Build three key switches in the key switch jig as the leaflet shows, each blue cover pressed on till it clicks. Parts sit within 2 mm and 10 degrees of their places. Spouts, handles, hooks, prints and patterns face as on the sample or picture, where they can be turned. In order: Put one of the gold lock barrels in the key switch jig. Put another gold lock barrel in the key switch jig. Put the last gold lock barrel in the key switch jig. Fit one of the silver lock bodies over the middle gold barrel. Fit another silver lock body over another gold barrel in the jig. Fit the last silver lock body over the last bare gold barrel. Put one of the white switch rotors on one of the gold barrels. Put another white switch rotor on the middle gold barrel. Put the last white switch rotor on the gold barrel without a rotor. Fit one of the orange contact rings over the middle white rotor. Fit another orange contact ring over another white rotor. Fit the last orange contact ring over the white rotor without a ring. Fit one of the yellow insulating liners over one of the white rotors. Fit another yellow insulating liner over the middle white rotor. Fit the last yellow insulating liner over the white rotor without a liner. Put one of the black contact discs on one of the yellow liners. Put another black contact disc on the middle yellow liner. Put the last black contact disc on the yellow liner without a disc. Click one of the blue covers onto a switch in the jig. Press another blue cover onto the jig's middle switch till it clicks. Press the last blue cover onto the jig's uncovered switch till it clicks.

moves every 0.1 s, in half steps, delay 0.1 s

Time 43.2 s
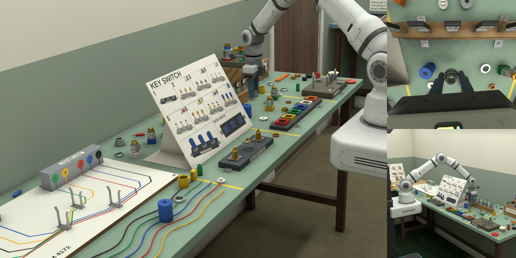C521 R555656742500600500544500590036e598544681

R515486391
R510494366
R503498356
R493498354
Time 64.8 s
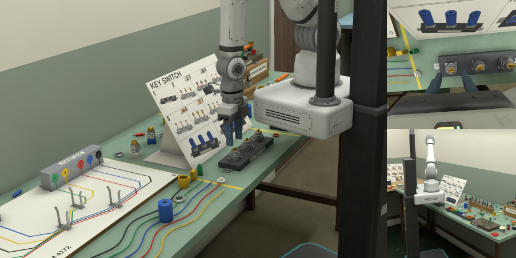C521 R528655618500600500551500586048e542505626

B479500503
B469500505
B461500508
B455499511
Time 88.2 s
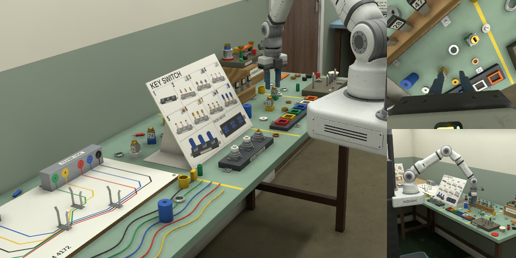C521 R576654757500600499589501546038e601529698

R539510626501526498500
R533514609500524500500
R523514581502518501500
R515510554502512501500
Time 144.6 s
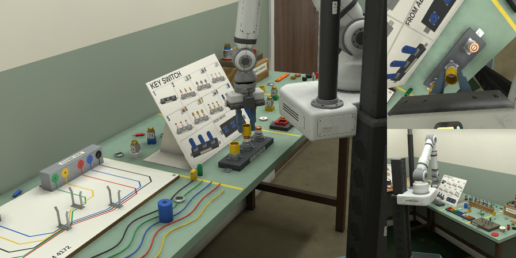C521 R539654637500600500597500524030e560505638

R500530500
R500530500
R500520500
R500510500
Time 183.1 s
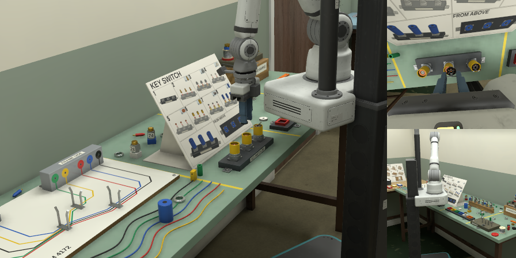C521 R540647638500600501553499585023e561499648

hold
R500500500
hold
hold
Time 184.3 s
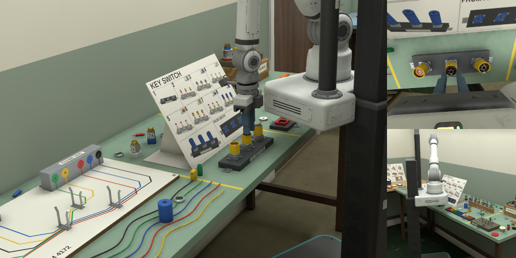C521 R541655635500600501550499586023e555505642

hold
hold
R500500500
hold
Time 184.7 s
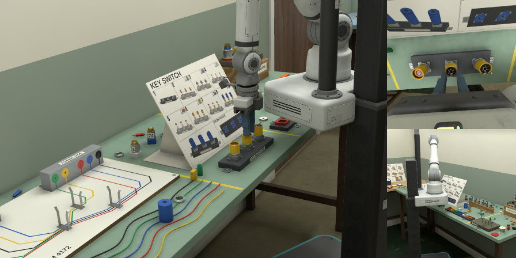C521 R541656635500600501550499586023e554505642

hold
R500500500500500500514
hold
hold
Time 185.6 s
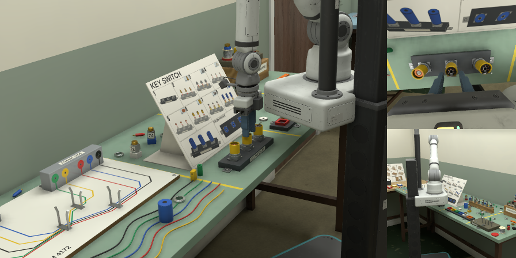C521 R541656635500600501550499586037e554506641

R498470499499498502500
R489446500499496502500
R478426502500494500478
R447412502498488499500
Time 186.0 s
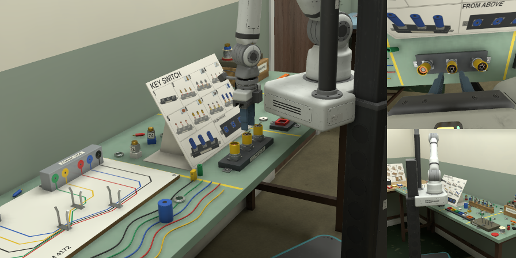C521 R540648635500600500549500587037e559501644

R420408504498480499500
R404406508500476500500
R400408511500474500500
R401408515500474500500
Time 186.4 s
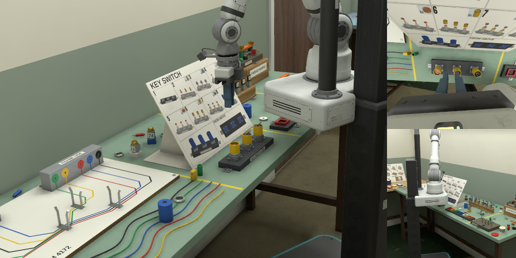C521 R524629636500600500536500593015e569493654

R401408520500474500500
R401406524502476501500
R402408527502476501500
R403420529500476500500
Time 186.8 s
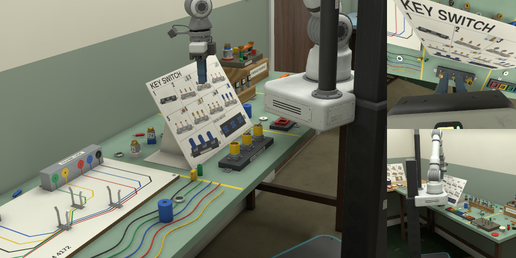C521 R504610640500600500519500598015e572491659

R405436530500474500500
R396462537500472500500
R386484541500470500500
R385502543500470500500
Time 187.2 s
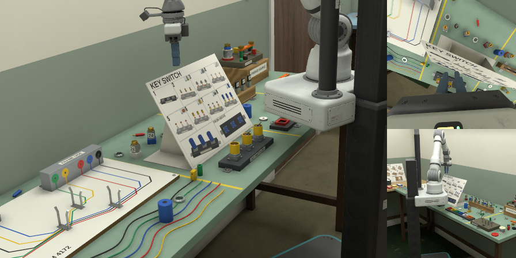C521 R484599647500600500500500600015e565494662

R395510539500472500500
R419532529499478502500
R440560520499484502500
R452594517501486503500
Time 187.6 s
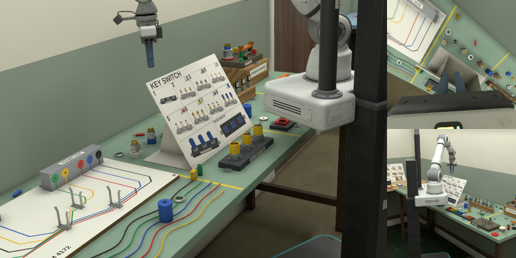C521 R465603655501600499483501598015e549504664

R455614516502488501500
R455628516500488500500
R455630514499488502500
R457628515499488502500
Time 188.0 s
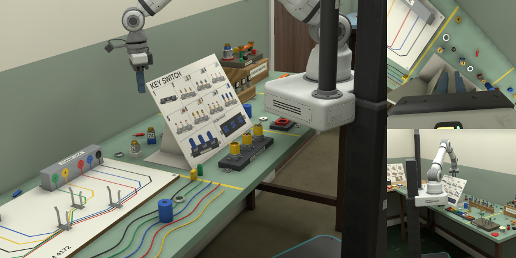C521 R455626658501600500474500597015e535517664

R458622513499488502500
R463610511499490502500
R471592507501492503500
R482564506
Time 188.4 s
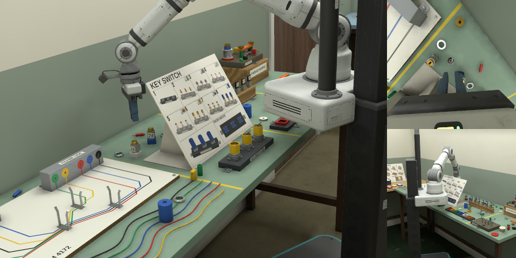C521 R447650660500600500466501594015e523535665

R490540502
R496518500500500500500
R500506500
hold
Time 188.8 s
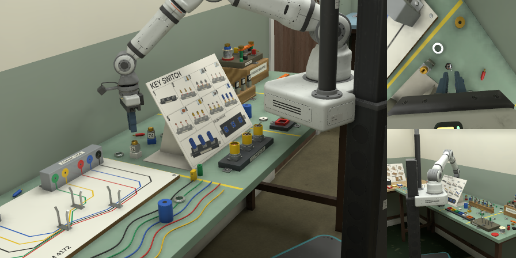C521 R445657661500600500465500594015e519543665

hold
hold
R501512498
R502528496500498500500
R502544496
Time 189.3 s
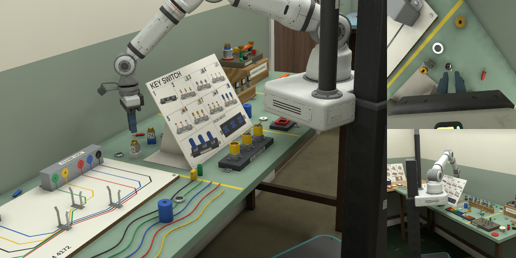C521 R445659661500600500465500594015e519543665

R501552498
R500550500
R500542500
R500528500
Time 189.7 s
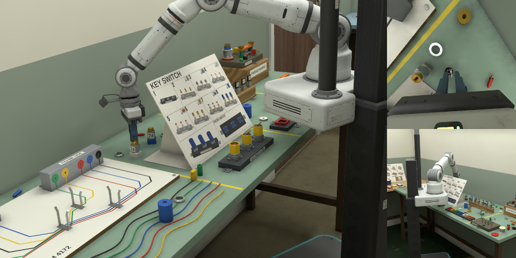C521 R445668660500600500464500593015e516550665

R500516500
R500506500
hold
hold
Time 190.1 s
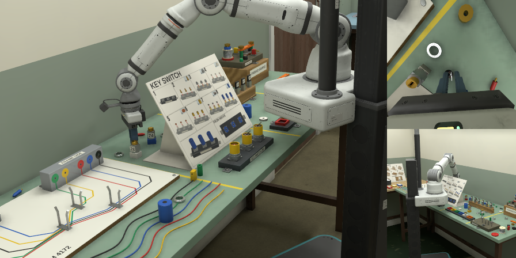C521 R445672660500600500464500593015e515552665

R500500500500500500485
hold
hold
hold
hold
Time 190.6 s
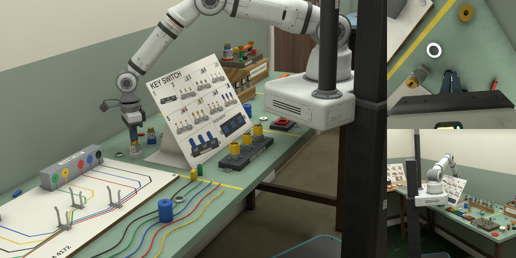C521 R445672660500600500464500593001e515553665

hold
R500484500
R500466500
R500434500
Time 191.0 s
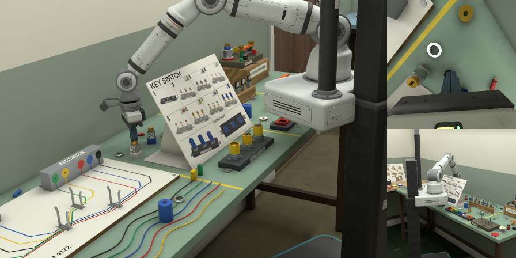C521 R445670660500600500464500593001e515552665

R501408498
R500382489500506500500
R498372478500512500500
R499374461500522500500
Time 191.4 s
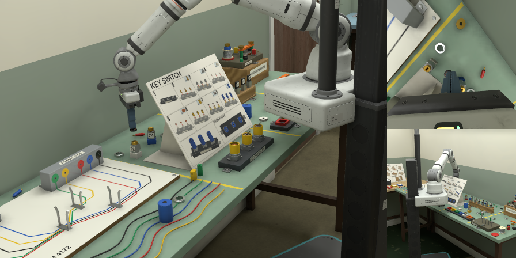C521 R445651659500600500467500594001e520541665

R499384445500530500500
R502406432500536500500
R505428420500544500500
R513448401501554498500
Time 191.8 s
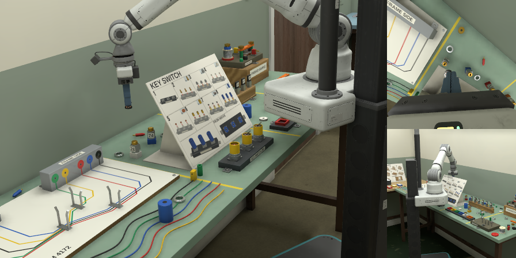C521 R446629648499600500488500599001e527529660

R520456385501564498500
R533468377500570500500
R547476381500572500500
R565488390500572500500
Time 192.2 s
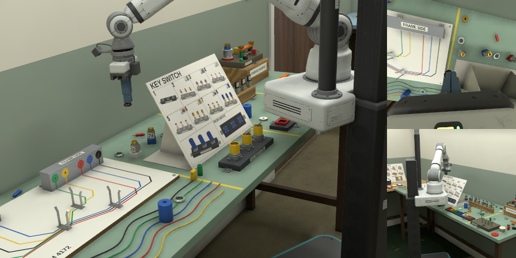C521 R450621625500600500532500595001e531525650

R577498402500572500500
R596510420500572500500
R608522437500572500500
R619534458500572500500
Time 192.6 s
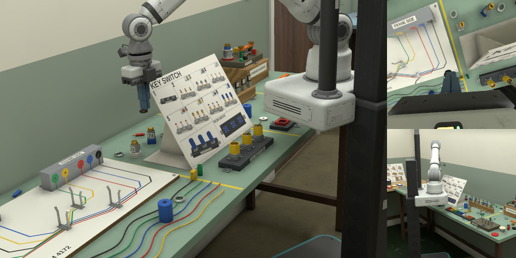C521 R467621606500600501573500568001e540519640

R625542476500572500500
R627546496500570500500
R628548510500570500500
R625548523500572500500
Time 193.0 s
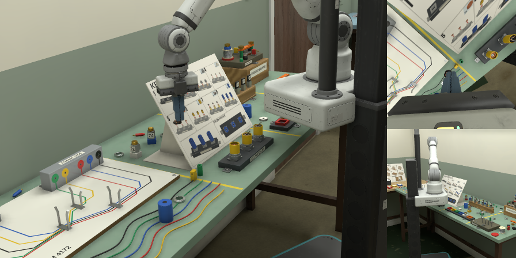C521 R492630602500600500597500525001e550510637

R623546531500572500500
R619546543500570500500
R612546548500566500500
R592542551500558500500
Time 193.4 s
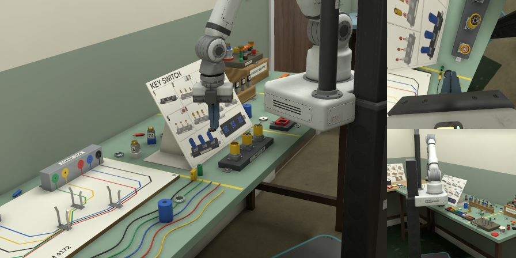C521 R517640609499600500597501476001e559504637

R570538546501548498500
R543532533501530498500
R521528517501516498500
R507516505
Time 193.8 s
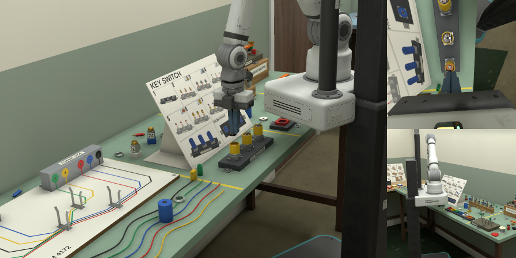C521 R529647617500600500586500450001e560503637

hold
hold
hold
R500508500
R502516501
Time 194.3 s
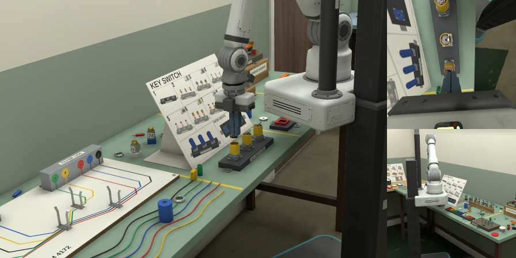C521 R530649617500600500586500448001e559504636

R502522501
R500522500
R500522500
R500518500
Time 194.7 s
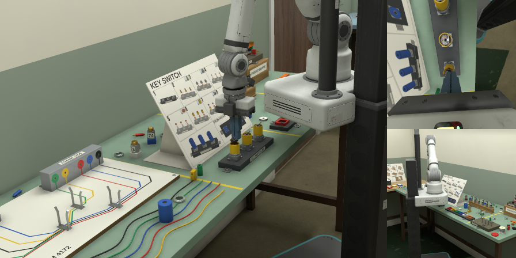C521 R530653617500600500586500448001e556507635

R500512500
R500508500
hold
hold
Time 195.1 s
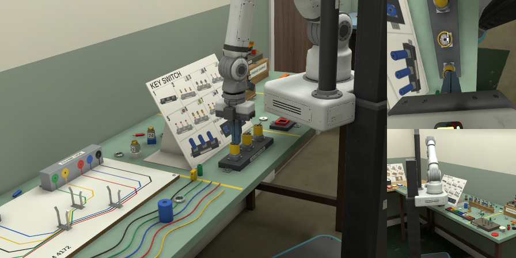C521 R530656617500600500586500448001e554509633

R500502500500500500513
hold
hold
hold
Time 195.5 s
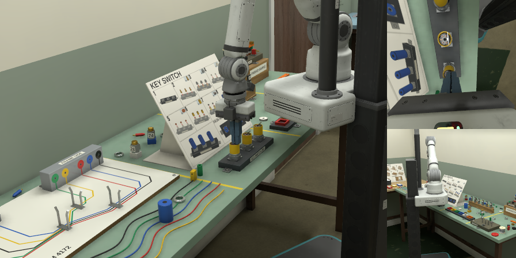C521 R530656617500600500586500448006e554509633

R500496500
R500482500
R496468494
R486464477
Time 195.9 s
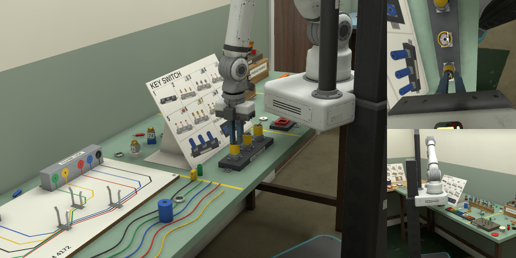C521 R530655617500600500586500448014e555508634

R472468454500498500500
R450484423
R432500398500496500538
R423512384
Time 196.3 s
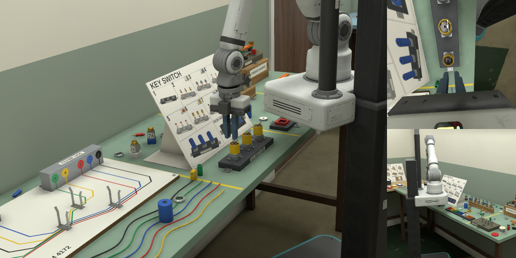C521 R524649608500600500586500449014e557507632

R420514378500496500500
R420512378497496501500
R419512378497496501500
R419512378499496502500
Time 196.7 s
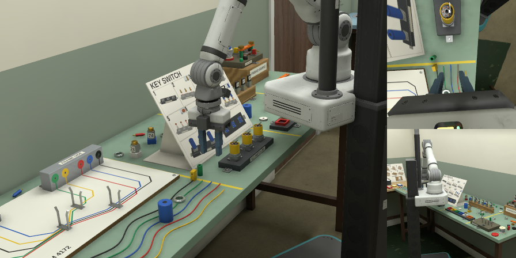C521 R509651584500600500587500452041e552519621

R419512376500496500500
R419514376500496500500
R421516381497496501500
R431518396497496501500
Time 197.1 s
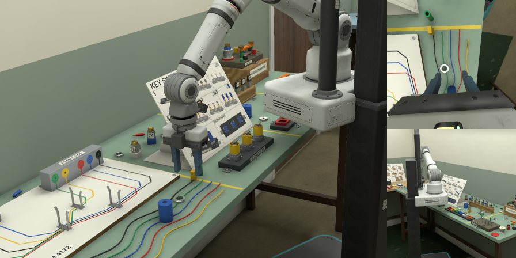C521 R492653560501600501589500454052e545538609

R441518413
R458514439
R473510461499498502500
R488504482
